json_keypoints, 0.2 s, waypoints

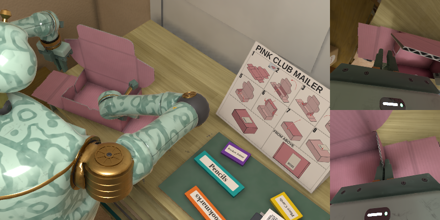R 482 -59 29, 63 -1 -77, -2 -100 0, 2. L 489 231 110, 7 -4 -100, -1 -100 4, 12. Base. Camera -289 -522 1118, 58 25 -78, 41 -91 0
{"right": {"points": [405.6, -58.5, 121.3, 481.9, -48.3, 28.6, 481.5, -70.5, 28.5]}, "left": {"points": [480.2, 236.2, 229.4, 488.6, 215.0, 110.5, 489.0, 247.3, 109.2]}, "base": [0.0, 0.0, 0.000]}

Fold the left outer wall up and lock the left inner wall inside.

{"right": {"points": [406.3, -60.1, 114.4, 483.4, -51.1, 22.4, 483.1, -71.1, 22.3]}, "left": {"points": [490.2, 303.0, 226.3, 492.6, 273.3, 109.0, 492.9, 305.5, 105.3]}}
